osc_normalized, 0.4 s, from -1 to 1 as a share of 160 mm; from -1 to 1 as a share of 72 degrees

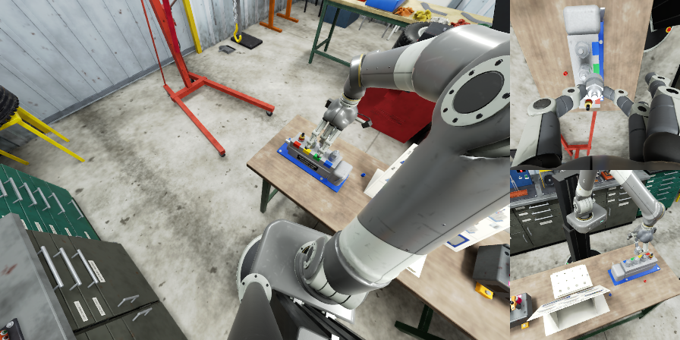R 551 56 261, -1 0 -100, -90 44 1, 24, tips 0 -26 175, 30 95 176, 0 21 177, -30 97 176. Base. Camera 2 179 819, 46 17 -87, 35 -94 0

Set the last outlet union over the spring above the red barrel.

[0.304, 0.458, -0.032, -0.002, -0.003, 0.239, 0.88, 0.000, 0.000, 0.000, 0.000, 0.000, 0.000, 0.000, 0.000, 0.000, 0.000, 0.000, 0.000, 0.000, 0.000, 0.000]
